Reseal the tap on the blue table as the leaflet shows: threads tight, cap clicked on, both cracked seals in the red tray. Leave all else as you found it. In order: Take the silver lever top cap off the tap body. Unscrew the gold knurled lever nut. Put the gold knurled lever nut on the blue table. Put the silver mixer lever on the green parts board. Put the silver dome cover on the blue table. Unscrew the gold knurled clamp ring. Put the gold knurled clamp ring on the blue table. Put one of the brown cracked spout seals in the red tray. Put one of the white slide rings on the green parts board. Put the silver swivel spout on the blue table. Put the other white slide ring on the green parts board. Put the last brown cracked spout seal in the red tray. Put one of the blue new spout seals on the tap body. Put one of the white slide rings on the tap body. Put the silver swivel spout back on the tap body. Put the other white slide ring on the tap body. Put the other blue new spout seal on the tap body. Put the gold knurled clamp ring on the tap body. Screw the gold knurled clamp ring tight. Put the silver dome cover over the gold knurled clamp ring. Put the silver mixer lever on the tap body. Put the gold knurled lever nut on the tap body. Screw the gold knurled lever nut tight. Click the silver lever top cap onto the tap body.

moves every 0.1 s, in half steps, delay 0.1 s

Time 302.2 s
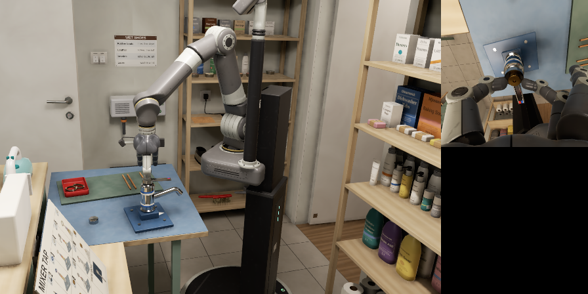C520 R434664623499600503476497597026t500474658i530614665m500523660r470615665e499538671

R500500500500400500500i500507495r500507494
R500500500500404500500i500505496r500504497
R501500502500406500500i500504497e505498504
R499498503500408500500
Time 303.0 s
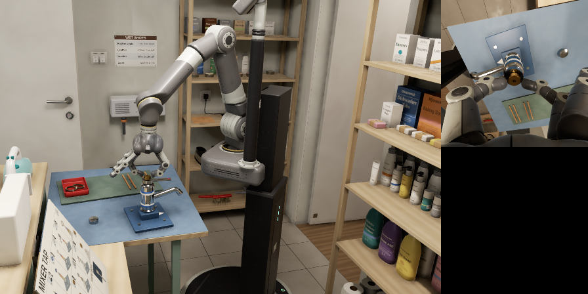C520 R434664623496600499402496483026t500474658i530625657m500523660r470624657e499537675

R500500500500410500500
R500500500500408500500
R500500500500408500500
R500500500500410500500
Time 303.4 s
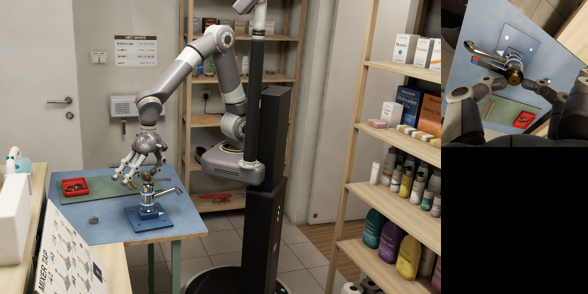C520 R434663623498600497438496422026t500474658i530625657m500523660r470624657e498537677

R500500500500410500500
R500500500500410500500
R501500502500408500500
R501500502500408500500
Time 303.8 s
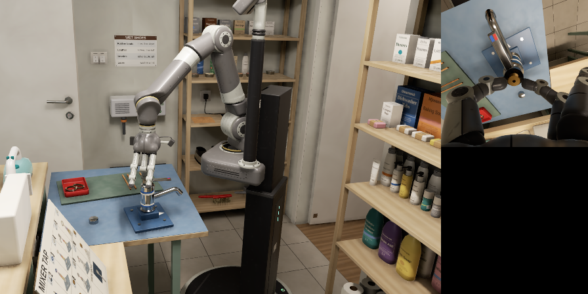C520 R434664623500600496504496400026t500474658i530625657m500523660r470624657e496538678

R498500501500408500500
R498500501500406500500
R500500500500404500500
R502500499500404500500t500504500m500496500e492502498
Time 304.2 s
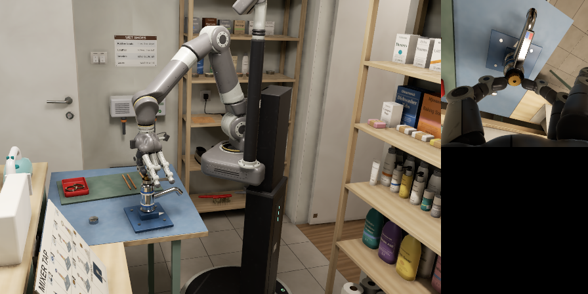C520 R434664623503600497570496429026t500474658i530625657m500523660r470624657e493538679

R500500500501404502500t500505500m500495500
R500500500501406502500t500505500m500495500
R500500500500438500500t500504500m500495500
Rt500498500m500495500
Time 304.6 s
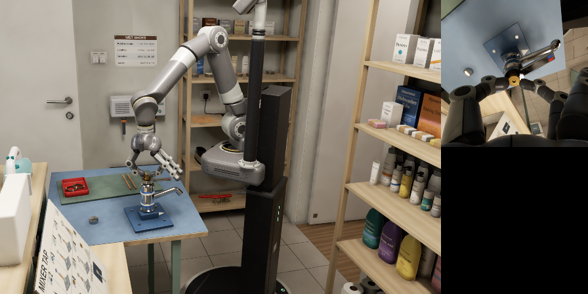C520 R434664623503600499600497492017t500478658i530625657m500519660r470624657e491539680

R500500500500502500500t500499499m500499499
R500500500500508500500t500502498i500498502m500494497r500497503
R500500500500540500500t500506496i500494505m500490494r500493506
R500500500500580500500t500508496i500491508m500487493r500493506
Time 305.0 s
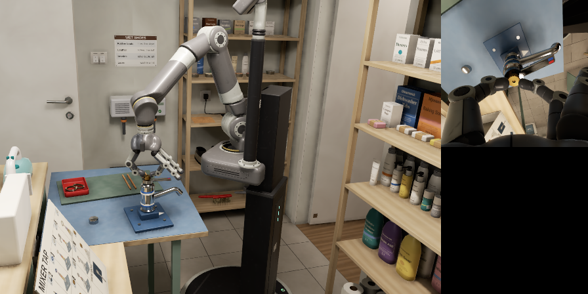C520 R434664623503600499599496489016t500478658i530624658m500518660r470623658e491539680

R498498501500596500500i500492507r500492506
R498498501500598500500t500508496i500492506m500486493r500492506
R498500501500596500500t500508496i500492506r500492506
R498500501500596500500i500494504r500492505
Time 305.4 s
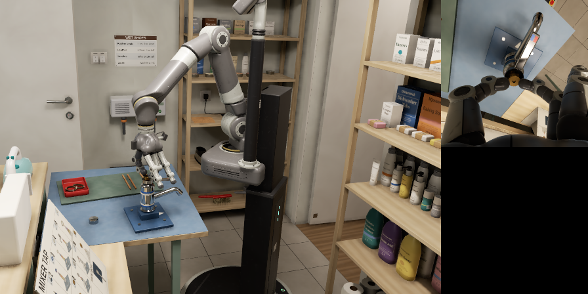C520 R434664623502600497566497425016t500479658i530612667m500518660r470614666e493538679

R498500501500596500500i500498501r500492505
R498500501500594500500r500492505
R498500501500592500500i500502499r500492505
R498500501500592500500
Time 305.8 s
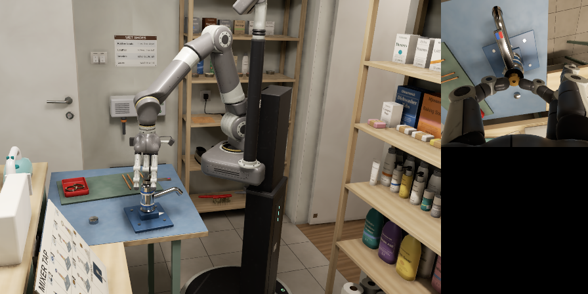C520 R434664622500600497498497400016t500479658i530604673m500518660r470604672e495538678

R499500503500592500500
R499500503500592500500
R499500503500592500500
R499500503498592501500
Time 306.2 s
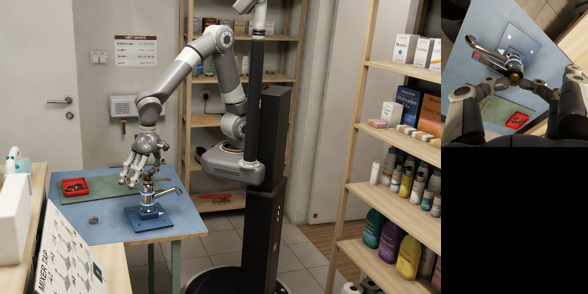C520 R434664622497600498432497426016t500479658i530607671m500518660r470600675e497537677

R501500502498592501500
R501500502500592500500
R501500502499592498500
R501500502500592500500e507502487
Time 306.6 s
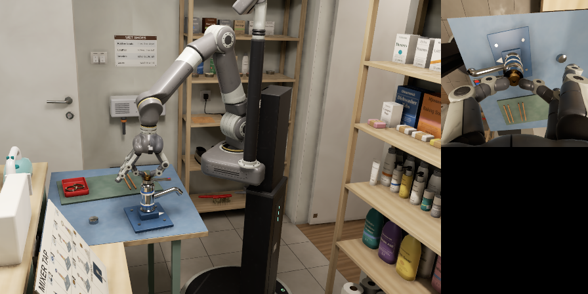C520 R434664623496600500401496490016t500479658i530607671m500518661r470600675e498537675

R501500502500594500500
R501500502500594500500
R501500502500596500500
R501500502500596500500
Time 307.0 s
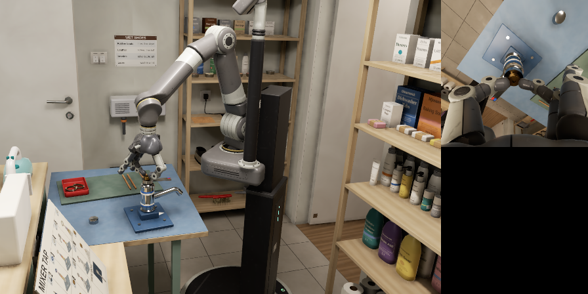C520 R434664623497600502420496559016t500479658i530607671m500518661r470600675e499538673

R501500502500598500500
R503500501500600500500
R503500501500600500500
R502500499500600500500
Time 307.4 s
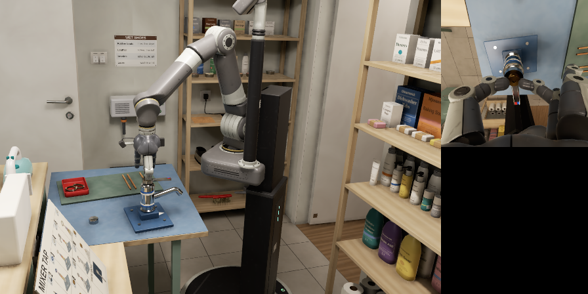C520 R434664623499600503484497599016t500479658i530607671m500518661r470600675e499538671

R502500499500600500500
R502500499500600500500e507502487
R500500500500590500500
R500500500500552500500
